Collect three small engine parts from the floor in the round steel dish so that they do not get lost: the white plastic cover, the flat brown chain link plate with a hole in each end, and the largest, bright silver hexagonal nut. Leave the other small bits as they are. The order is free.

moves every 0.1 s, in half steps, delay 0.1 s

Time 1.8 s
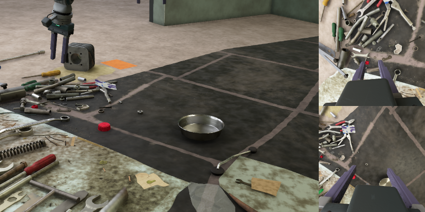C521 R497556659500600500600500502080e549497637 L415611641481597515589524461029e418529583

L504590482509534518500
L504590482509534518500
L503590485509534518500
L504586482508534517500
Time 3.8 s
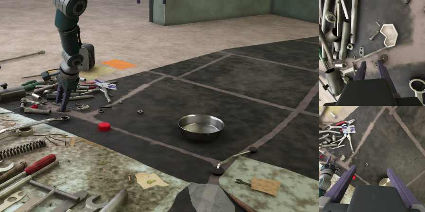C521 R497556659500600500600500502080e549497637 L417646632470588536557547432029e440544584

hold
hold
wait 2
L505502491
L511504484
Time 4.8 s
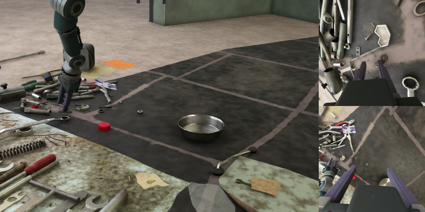C521 R497556659500600500600500502080e549497637 L420646627470588536556547432029e440545577

L520504477500500500500
L515504483500504500500
L510498490492514499500
L505494494480526498500
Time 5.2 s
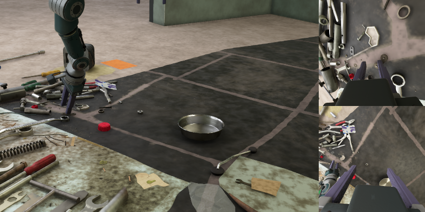C521 R497556659500600500600500502080e549497637 L424646624471588536555547431029e439544574

L502490496476532498500
L502490496476534498500
L504496495475532497500
L507502492475532497500
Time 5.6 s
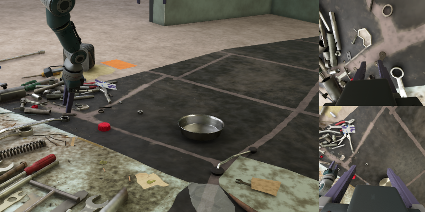C521 R497556659500600500600500502080e549497637 L424644623479594527538534414029e431540579

L508504491475534497500
L510506490476534496500
L508508491478534497500
L507508492476532498500
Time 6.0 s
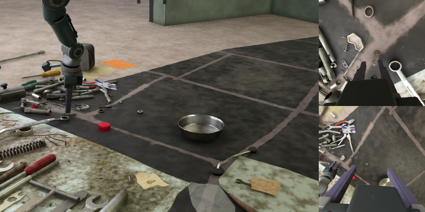C521 R498556659500600500600500502080e549497637 L426645621486598515517517403029e429538586

L509508493475534497500
L509506495478532497500
L506504495486520498500
hold
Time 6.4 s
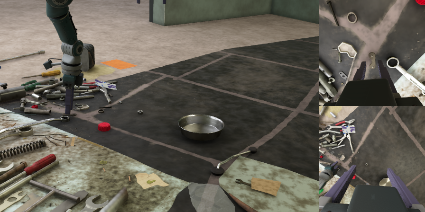C521 R498556659500600500600500502080e549497637 L427647620489599502495502400029e432538592

L500500497
hold
hold
L500504500499500498500
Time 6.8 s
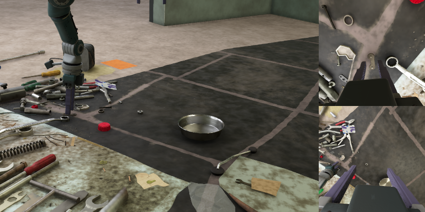C521 R497556659500600500600500502080e549497637 L427647619489599501494500400029e432538592

L502508499
L502510499500500497500
L500512497
L500512497
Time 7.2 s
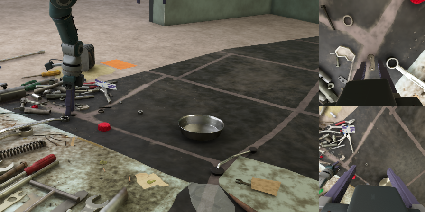C521 R498556659500600500600500502080e549497637 L428648619491600501494500400029e434539593

L500512500500498500500
L500510500
L500500500500500500500
hold
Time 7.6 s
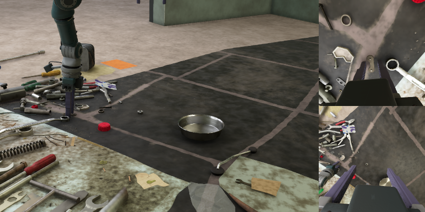C521 R497556658500600500600500502080e549497637 L428649619492600500494500400029e436540594

hold
hold
L500500500
hold
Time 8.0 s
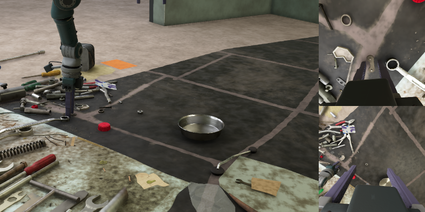C521 R498556659500600500600500502080e549497637 L427649619491600501494500400030e436540594

L500500500500500500471
hold
hold
hold
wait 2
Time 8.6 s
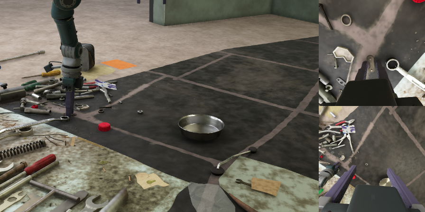C521 R498556659500600500600500502080e549497637 L428649619491600501494500400014e436540594

hold
hold
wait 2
L504476499499492498500
L509452498498484497500
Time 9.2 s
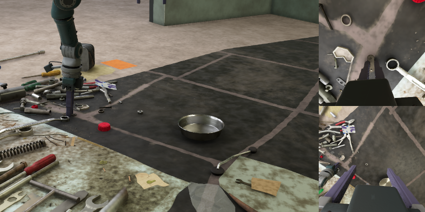C521 R498556659500600500600500502080e549497637 L428649619491600500495500400012e433539593

L518430491497478492500
L536418485495474491500
L560428476494470489500
L590456469493466491500
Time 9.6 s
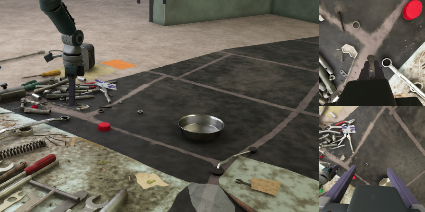C521 R497556659500600500600500502080e549497637 L433635617496600497511498401012e420530588

L609482461491466489500
L618494459494466489500
L614500457494466489500
L612500459494466489500
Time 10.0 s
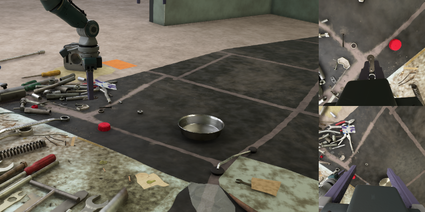C521 R498556659500600500600500502080e549497637 L454631610504600493533492406012e424534584

L611500460494466489500
L611500460494466489500
L613500460494466489500
L612500461494466489500
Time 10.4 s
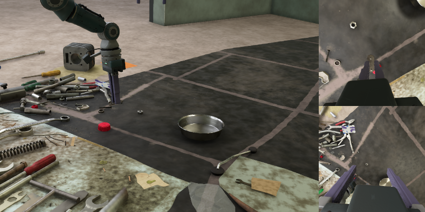C521 R497556659500600500600500502080e549497637 L477631601513599491554485417012e433541580

L612500461494466489500
L609500458493466491500
L608500460493468491500
L609500461494468489500
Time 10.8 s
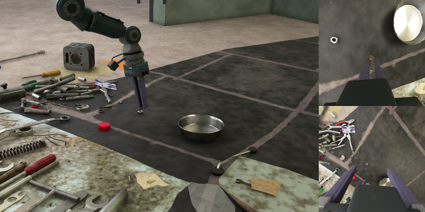C521 R497556659500600500600500502080e549497637 L500631593522597491571478433012e446547574

L609500461494466489500
L609498461494466489500
L602498462495470491500
L593500466495472491500
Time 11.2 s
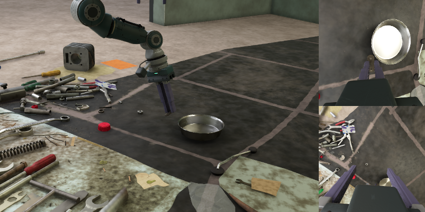C521 R498556659500600500600500502080e549497637 L522631585531595493583470453012e461548567

L575508472497476492500
L549520482496482495500
L528520491498488497500
L512512499
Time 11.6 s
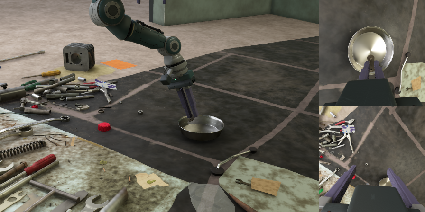C521 R498556658500600500600500502080e549497637 L536633580535593496588465467012e472547565

hold
hold
hold
L489502521502500506500
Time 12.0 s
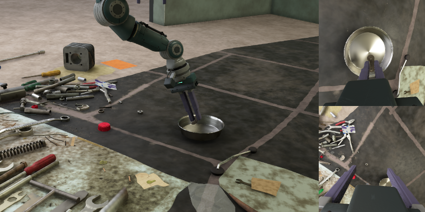C521 R497556659500600500600500502080e549497637 L537634580536593496588465468012e473547565

L480508543506500511500
L482526539505498509500
L490546520
L496546505
